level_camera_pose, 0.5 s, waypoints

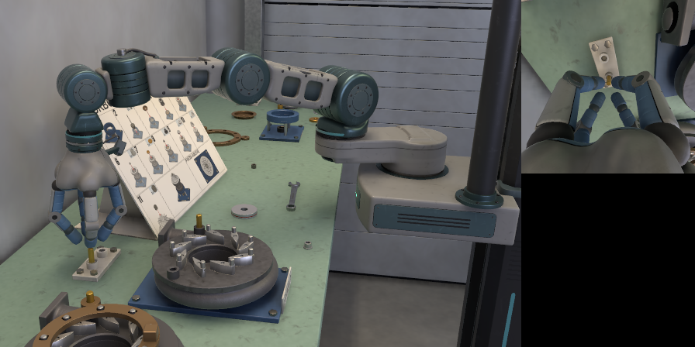R -299 477 957, -4 100 -2, 37 0 -93, 23, tips 0 -21 157, 21 0 157, 0 21 157, -20 0 157. Base. Camera 555, 0 35 94, 100 -1 0
R425619489496600498537500407023t500500500i500500500m500500500r500500500 B500500500

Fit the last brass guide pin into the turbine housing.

R425627489496600498536500407024i501500500m500501500r499500500
